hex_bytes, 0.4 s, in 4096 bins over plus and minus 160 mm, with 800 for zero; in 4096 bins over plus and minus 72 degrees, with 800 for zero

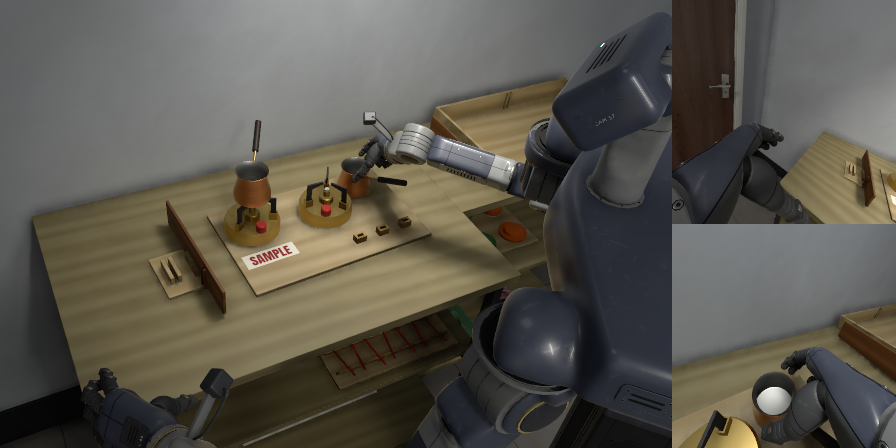R 137 966 1290, -51 85 13, 26 0 97, 82, tips 15 -2 124, 24 95 126, 6 95 126, -10 40 66, -21 39 60. L -188 783 526, -4 62 78, 97 20 -11, 96, tips 15 12 123, 21 -106 124, 4 -106 125, -13 -107 122, -28 -104 102. Base. Camera 1052, 5 67 74, 100 -8 0

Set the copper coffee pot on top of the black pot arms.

8027FC8D380080080047E80084F8018007BF7FE8017BE7F3800800800800800800800800800800800800000800800800800800800800800800800800800800800800800800800
